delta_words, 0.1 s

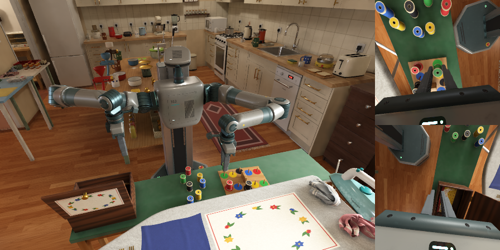R -307 597 725, 1 100 0, 29 0 -96, 20. L 170 753 779, 0 100 0, -15 0 99, 29. Base. Camera 1633, -2 54 84, 100 3 0

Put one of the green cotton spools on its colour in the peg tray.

R right 0 L down 3 close 4 B500500500
